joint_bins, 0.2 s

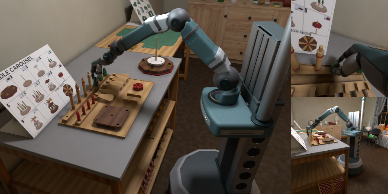R joints 21 39 86 13 29, 719 -224 833, 24 22 -94, 72 -70 2, 11, tips 15 28 125, 16 64 126, 7 44 74. Torso joints 474. Base. Camera 423 937 1486, 1 -83 -56, -100 -1 -1

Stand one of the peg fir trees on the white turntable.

128 129 128 127 128 0 128 130 128 128 125 128 128 128 128 128 128 128 128
